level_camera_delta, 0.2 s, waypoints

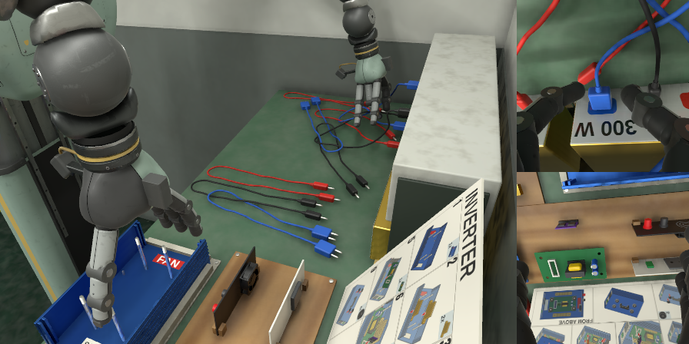R -158 352 338, 0 100 0, 42 0 91, 126, tips 0 -75 145, 23 74 147, 0 74 147, -23 74 147. L 288 501 979, 28 94 -19, 59 -1 80, 30, tips 0 25 145, 23 -98 133, 0 -23 147, -23 -100 131. Base. Camera 567, -4 57 82, 100 7 0

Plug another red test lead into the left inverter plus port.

R500500500500500500500 L505520500500500500491t500495499i500497497m500507498r500499499 B500500500
